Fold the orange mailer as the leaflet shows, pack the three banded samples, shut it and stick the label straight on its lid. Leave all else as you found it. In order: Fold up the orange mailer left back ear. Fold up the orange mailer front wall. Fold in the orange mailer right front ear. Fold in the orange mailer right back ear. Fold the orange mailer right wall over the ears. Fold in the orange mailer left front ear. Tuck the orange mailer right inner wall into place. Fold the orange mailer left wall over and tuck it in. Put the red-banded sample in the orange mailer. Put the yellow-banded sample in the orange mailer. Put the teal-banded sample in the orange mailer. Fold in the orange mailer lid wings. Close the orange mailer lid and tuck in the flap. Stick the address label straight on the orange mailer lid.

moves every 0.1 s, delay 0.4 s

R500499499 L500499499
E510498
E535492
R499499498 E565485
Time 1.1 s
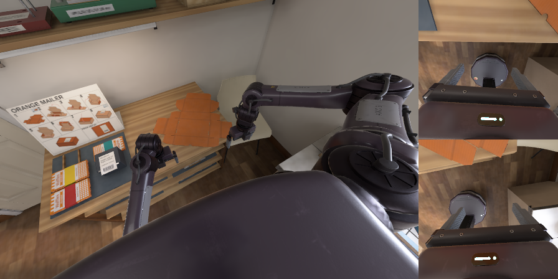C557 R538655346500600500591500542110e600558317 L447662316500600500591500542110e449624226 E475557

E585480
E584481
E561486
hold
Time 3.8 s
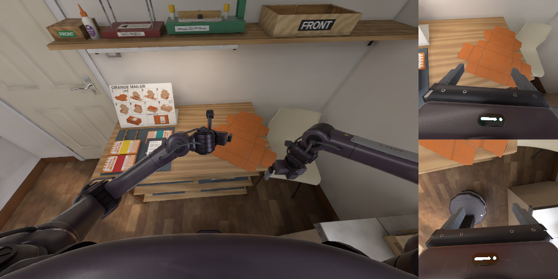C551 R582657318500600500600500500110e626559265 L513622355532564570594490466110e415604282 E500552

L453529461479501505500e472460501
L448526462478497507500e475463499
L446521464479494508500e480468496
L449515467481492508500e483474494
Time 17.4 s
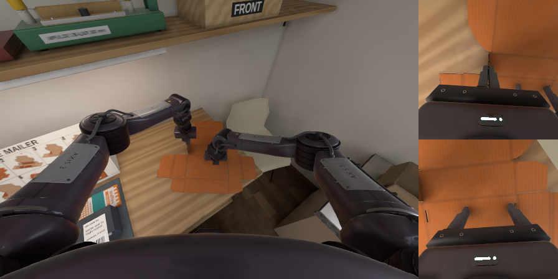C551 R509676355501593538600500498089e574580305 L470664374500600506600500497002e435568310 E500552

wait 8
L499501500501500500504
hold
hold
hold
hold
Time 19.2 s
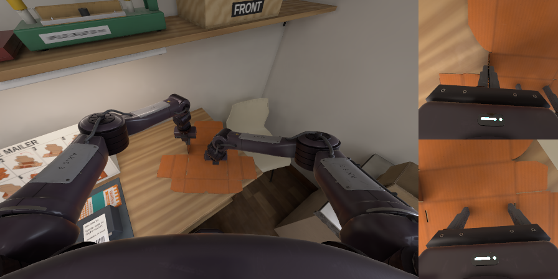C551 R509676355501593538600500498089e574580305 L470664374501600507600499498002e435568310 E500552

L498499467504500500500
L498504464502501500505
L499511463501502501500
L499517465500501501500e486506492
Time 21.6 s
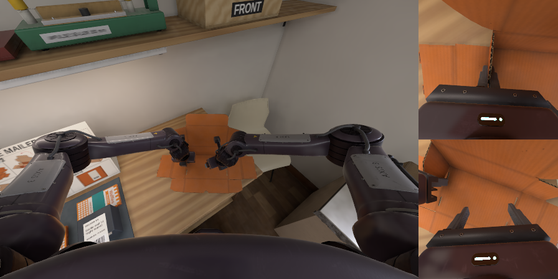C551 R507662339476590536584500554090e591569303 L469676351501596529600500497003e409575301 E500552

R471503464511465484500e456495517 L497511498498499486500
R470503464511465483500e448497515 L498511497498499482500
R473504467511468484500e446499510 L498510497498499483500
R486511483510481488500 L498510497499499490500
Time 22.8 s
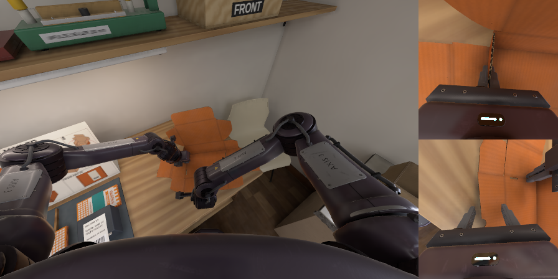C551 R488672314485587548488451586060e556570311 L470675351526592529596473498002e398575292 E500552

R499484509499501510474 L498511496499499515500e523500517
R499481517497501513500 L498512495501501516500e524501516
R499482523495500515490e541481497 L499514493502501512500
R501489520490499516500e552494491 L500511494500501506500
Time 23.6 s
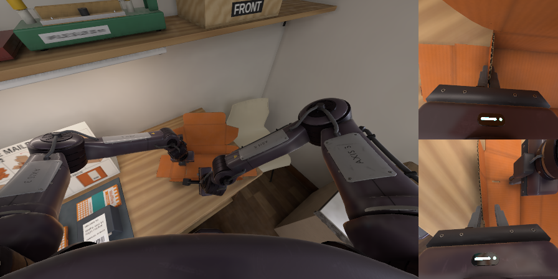C551 R489663322463584540499456590029e576559310 L469676351501596529600499499002e409574300 E500552

R501507525487500502500
R502511522491501500500
R502514520496501499500
R502517516
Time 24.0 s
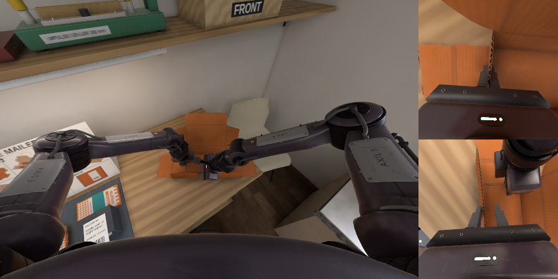C551 R489662332450585518501479598029e584559307 L469676351500596529600500500002e410574300 E500552

R502519512502500499500
R502521509504501499500
R503525509e490513501
R503523507
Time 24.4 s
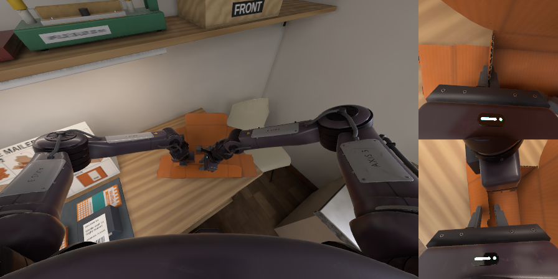C551 R489667340450586510501488599029e580562308 L469676351500596529600500500002e410574300 E500552

R503522506
hold
R503520505503501498500
hold
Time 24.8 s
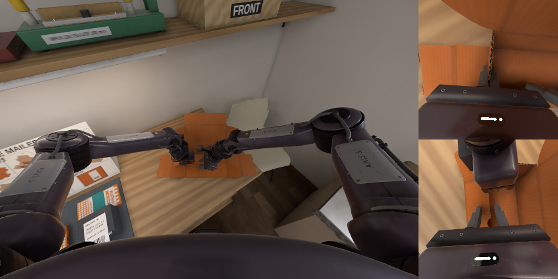C551 R489669343448585512501487599030e578564310 L469676353500596529600500500002e410575302 E500552

hold
hold
hold
hold
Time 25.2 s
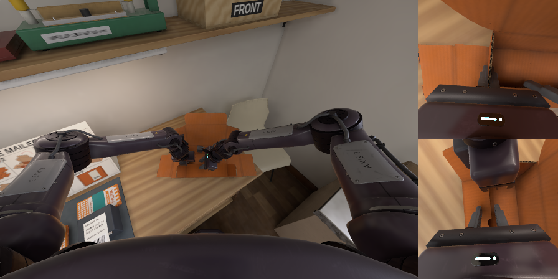C551 R489671343448585512501486599029e578565309 L469676352500596529600500500002e410574301 E500552

hold
hold
R502512502501501498500
hold
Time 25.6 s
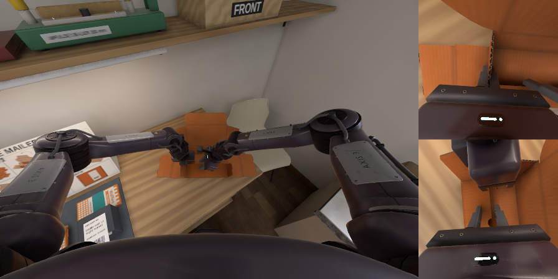C551 R489671343449585513501485599029e578565309 L469676352500596529600500500002e410574301 E500552

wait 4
R502509501501501498516
R502496497501501497500
R502482492501501497521
R502478483501501496500
R505482475502501495500e506483500
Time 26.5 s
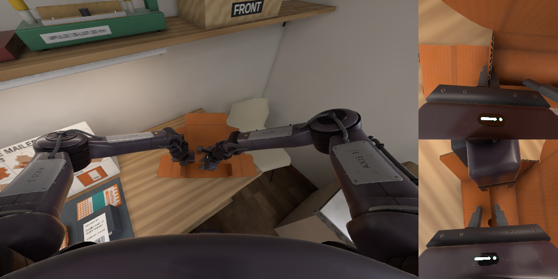C551 R489671343449585513501486599029e578564309 L469676352500596529600500500002e410574301 E500552

R525495468504501493500e518487495
R543504469507501493500e532494488
R533505481505501495500e522501490
hold
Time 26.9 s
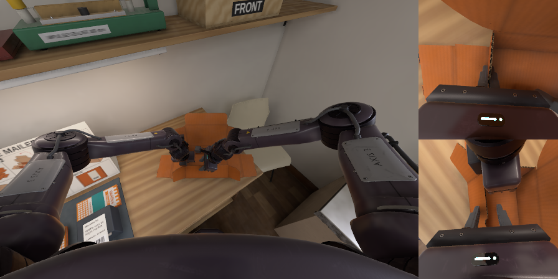C551 R490663335455588515501484599050e581558308 L469675351500596529600500500002e410574300 E500552

hold
hold
R500500499
hold
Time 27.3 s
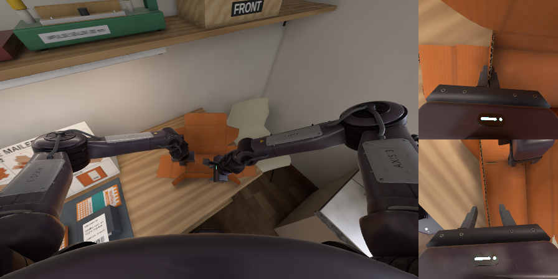C551 R502664327461590521501477597050e589557305 L469676351500596529600500500002e409574300 E500552

R513503500501500499500e511505494
R534508501503500496500e525509485
R550511501503501494500e533510478
R554511501503501494500e536508474
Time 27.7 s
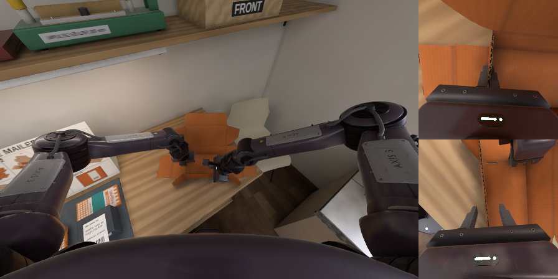C551 R503664327461590521501478597050e590557305 L469676351500596529600500500002e410574300 E500552

R553511501504500494500e533508472
R550511501504500493500e527507474
R540509505504501494500e516502483
R526506512504502495500e506501493
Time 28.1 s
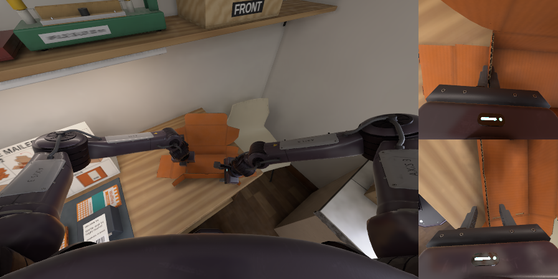C551 R522668327468591525500473596050e604560296 L469676351500596529600500499002e409574300 E500552

R512502519504502496495e498503501
R500499522
R491497523499500499490
R484495522496500500500
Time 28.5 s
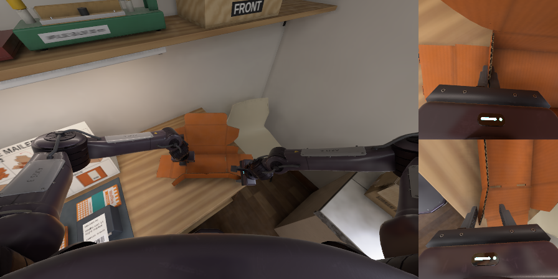C551 R539672330477592532499467595050e612562287 L469676351500596529600500500002e409574300 E500552

R479495518493500500494
R474496513492500500500
R471499507490500501496
R471503501488499504500
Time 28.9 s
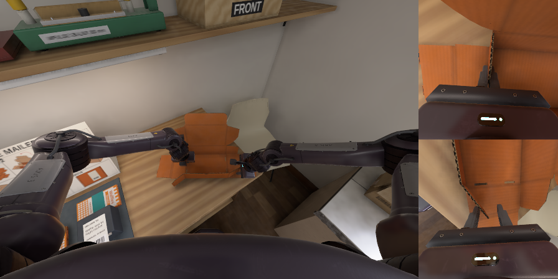C551 R537671340479593530499469595040e607562292 L469676351500596529600500500002e409574300 E500552

R473506494487499506500
R478507488487499508500
R482507483487499508500e490507504
R487507481488500507500
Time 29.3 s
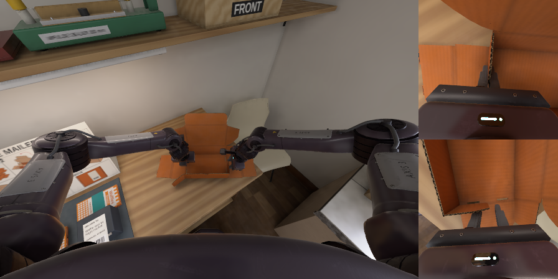C551 R525671344476596516499484599030e596564300 L469676351500596529600500500002e410574300 E500552

R492504485491500505500
R496502492496500503500
hold
hold
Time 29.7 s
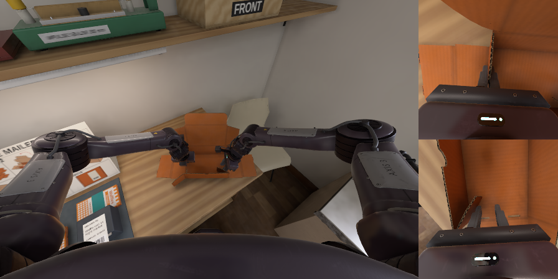C551 R517674337465594496499503600030e592567302 L469675351500596529600500500002e409574300 E500552

hold
hold
hold
hold
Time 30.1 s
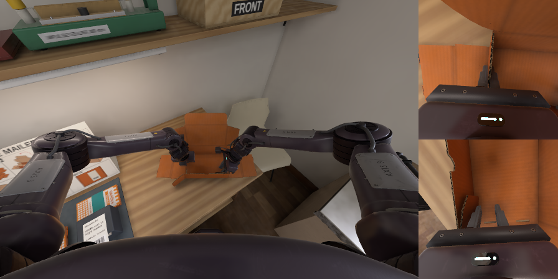C551 R516674335463592493498507600030e592568302 L469675351500596529600500500002e409574300 E500552

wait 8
R499501500
hold
hold
hold
hold
R501499501500500500490
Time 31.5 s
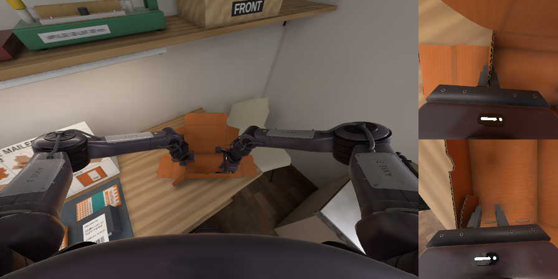C551 R516675335463593493498507600030e591568302 L469675351500596529600500500002e409574300 E500552

R508497509504500498500
R516492516507500497470
R524481512506500499500
R529470505504500502500
R523460500501500506500
R516458498498500510500e527481481
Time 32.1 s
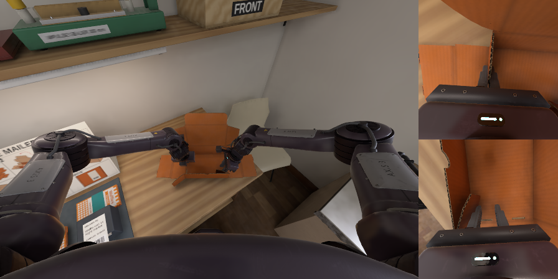C551 R520673339465594498499501600029e593567301 L469675351500596529600500499002e410574300 E500552

R522471504498500513500
R530487512499499515500
R527498525499499512500
R517501537499500508500
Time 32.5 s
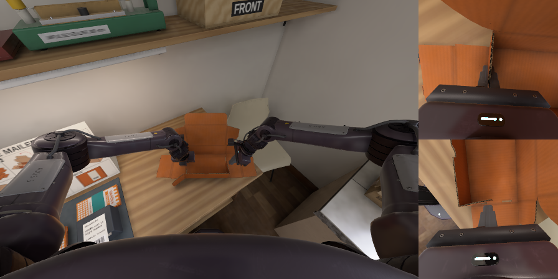C551 R530657340457590501499499600000e607559293 L469676351500596529600500499002e409574300 E500552

R506502545499500505500
R500504549500500503500
R497506549
R495511544500501502500
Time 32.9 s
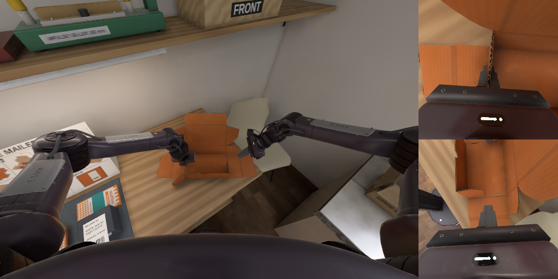C551 R540654351441581499498500600000e609560291 L469676351500596529600500499002e409574300 E500552

R485527524500501506500
R479539502501500508500
R491530484503500507500
R505512476506501505500
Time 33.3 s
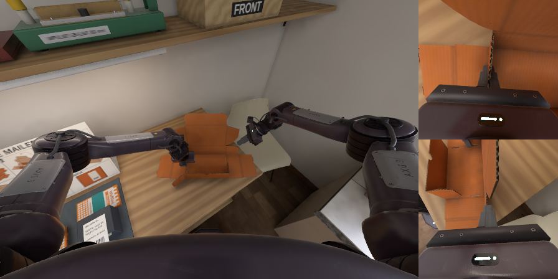C551 R540658372438578498498501600000e590565303 L469676350500596529600500500002e409574299 E500552

R509503474513501501500
R503499476520501498500
R497497478520504496500e544506461
R490496478514511492500e533506465
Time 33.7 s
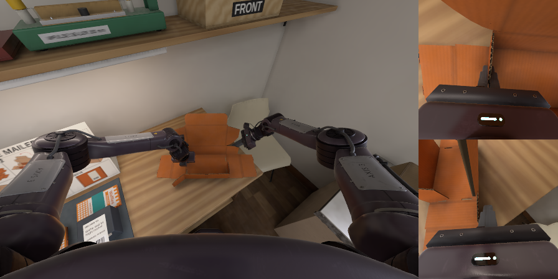C551 R537669368430571502498496600000e591575300 L469676350500596529600500499002e410574299 E500552

R484495479507517490500
R477494482503521489500
R473496487501522489500
R472498493502521489500
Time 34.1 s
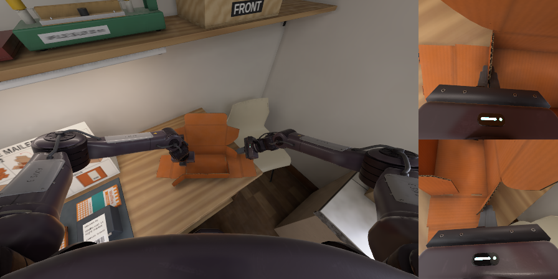C551 R535668359437573526505470595000e610576284 L469675351500596529600500499002e409574300 E500552

R474500499504519489500
R476501504504516491500
R478502508505513492500
R483503510507509493500
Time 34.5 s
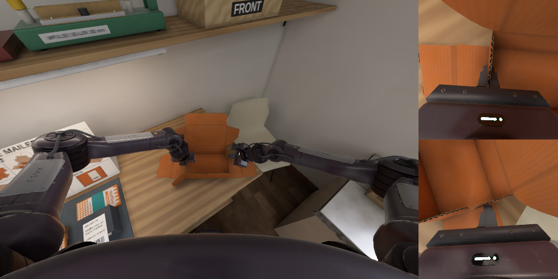C551 R525666353462580546529463588000e610579283 L469676351500596529600500499002e409574300 E500552

R487504510506505494500
R491504511504502497500
R494502509e490500507
R497501504
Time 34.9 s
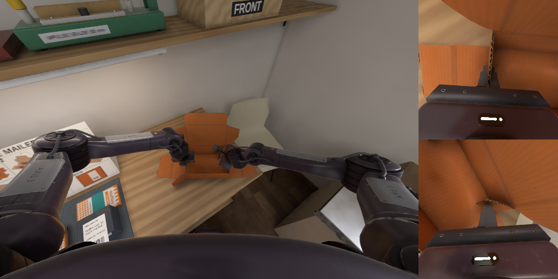C551 R517667356482579559541452577000e599585290 L469676351500596529600500499002e410574300 E500552

hold
hold
hold
hold
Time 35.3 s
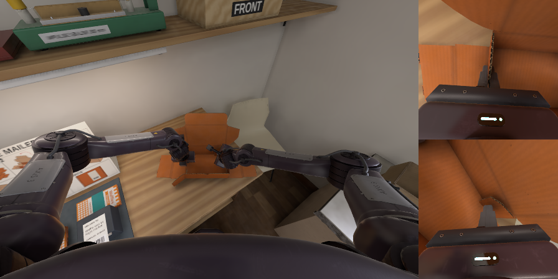C551 R514668360485577562541448575000e595586292 L469676351500596529600500499002e410574300 E500552

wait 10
R502496495497502501500
R505488485491505504500
R508480479486508508500
R509476480484511511500
R508474483484512512500
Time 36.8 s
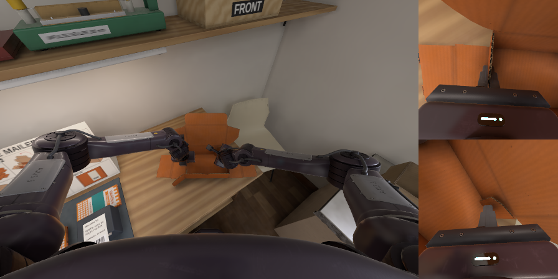C551 R514668359485578560542450575000e595586292 L469676351500596529600500499002e410574300 E500552

R506474485484512512500e508493498
R505480489487509510500
R502490495493505505500
hold
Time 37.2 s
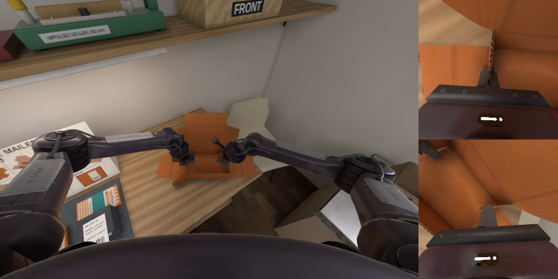C551 R518657351480587545559474576000e600586288 L469676351500596529600500499002e409574300 E500552

hold
hold
hold
R507503507499506496500 L499510494498501501505
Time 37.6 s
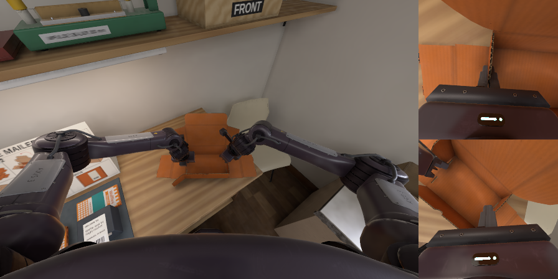C551 R519652348476590536568489573000e602584288 L469676351500596529600500499002e409574300 E500552

R513507513497512491500
R512509513497512490500
R510508511498510491500
R507509506498506495500
R502510501499502498500
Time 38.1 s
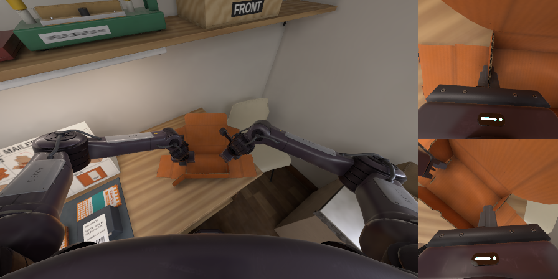C551 R521653350482592536572487569000e598584291 L469676351500596529600500499002e409574300 E500552

R500509498
R500507498
R501508496
R501510493
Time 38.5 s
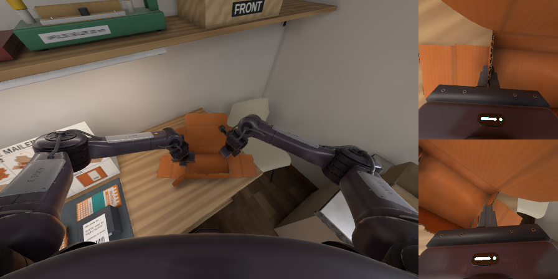C551 R525658354496594534578482560000e593585294 L469676351500596529600500499002e410574300 E500552

R501512491
R501514489
hold
R502514491
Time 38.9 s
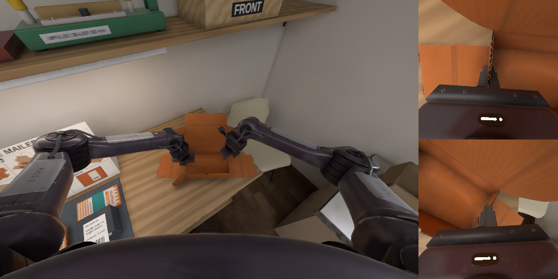C551 R525659354496593536578481559000e593586294 L469676351500596529600500499002e410574300 E500552

hold
hold
L500500500500500500500
hold
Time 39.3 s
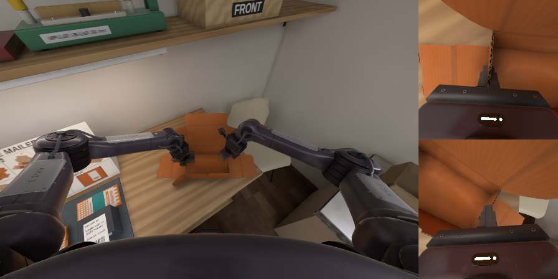C551 R525659353496593537578480559000e594586293 L469676351500596530600500499002e410574300 E500552

hold
hold
hold
hold
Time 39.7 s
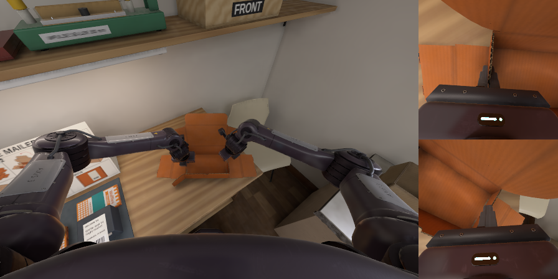C551 R525659353496593537578480559000e594586293 L470676351500596530600500499002e410574300 E500552

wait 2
R503513492 L500500499500500500510
R503513491 L500500499500500500507
R503514490
R502514490
R502508496
R502505497 L501500500
L501500500500500500491
hold
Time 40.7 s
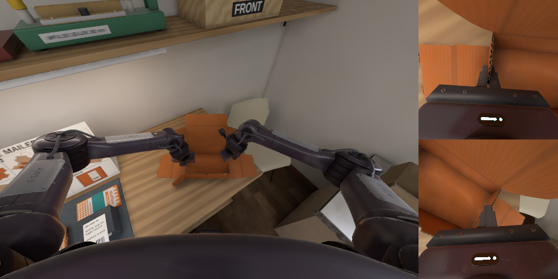C551 R525661350496594535578481560000e595587292 L469676351500595530600500500009e410574300 E500552

hold
hold
hold
hold
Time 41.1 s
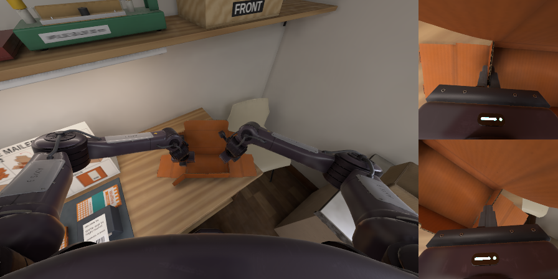C551 R525661350496594535578481560000e595587292 L469676350500596530600500499003e410574299 E500552

R506486496495502505500 L499505499499499500500
R514470495491504510500 L498510499498498500500
R528476496490507512500 L497511498
R541494494488508512500
R548503493487509512500
R549504494487509512500
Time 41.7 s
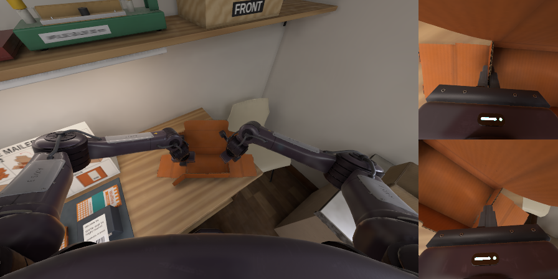C551 R527657349492595531580488559000e599585290 L470676351500596530600500500002e410575300 E500552

R549504493487509512500
R549503493488509512500
R548503493488509512500e514488488
R544503494488508511500e510483496
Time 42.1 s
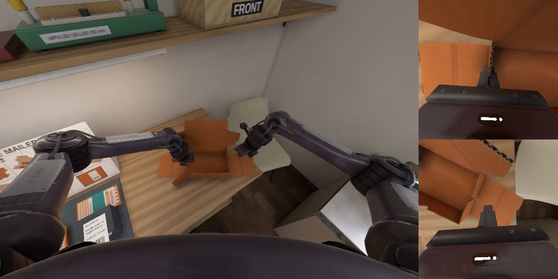C551 R545654347477596516587513548000e611581281 L469676351500596529600500500002e409575300 E500552

R526501497493505506500e505488501
R507500499
hold
hold
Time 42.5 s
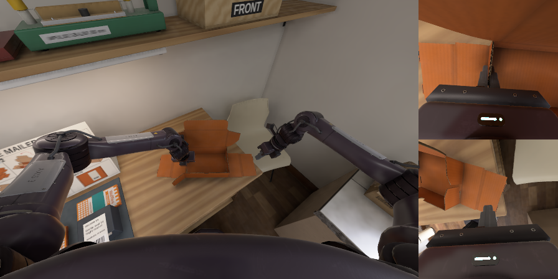C551 R567656344461592502588537531000e617576275 L469676351500596529600500500002e409575300 E500552

hold
hold
R499499501
R498499501
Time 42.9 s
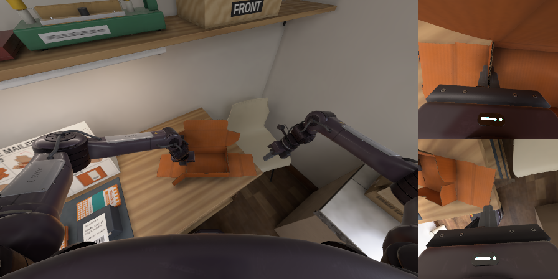C551 R571656343458591500587541527000e618574275 L469675351500596529600500500002e409574300 E500552

R498500501
hold
hold
hold
R498518503496507505500 L497511498498499497500
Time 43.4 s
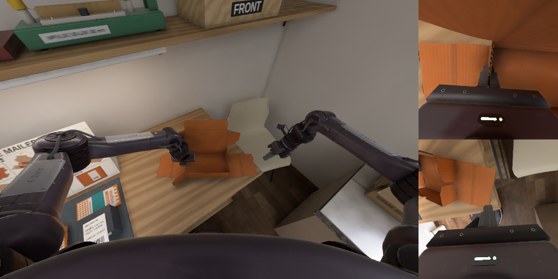C551 R571655343458591500587541527000e618575275 L469675351500596529600500500002e409575300 E500552

R496536506492513510500 L497511498498499494500
R495543507491514511500 L497511498498499493500
R494539507493513510500 L497511498498500493500
R485524503496509506500
R476506500498503502500 L497511498498499498500
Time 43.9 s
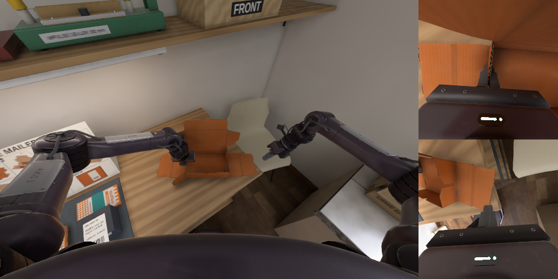C551 R571661344453588499587546519000e615579277 L469675352503596529600497501002e407575299 E500552

R475493500500500506500
R478486500500500512500 L498511498498500500500
R480480500500500510500 L498511498498500503500
R476474500500500504515 L498511498498499506500
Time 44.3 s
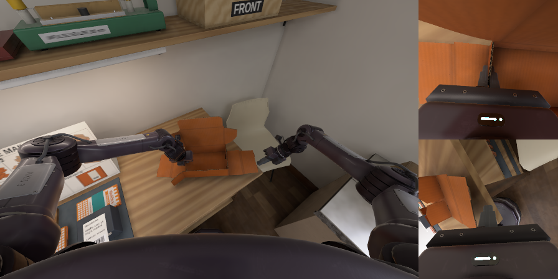C551 R566675346442582499582558501000e608586280 L469675351510595529599490500002e404575297 E500552

R474474500500500497500 L498511498498499506500
R477477500500500491535 L498511498498500505500
R479479500501500486500 L497511498498500503500
R478481500501499483540
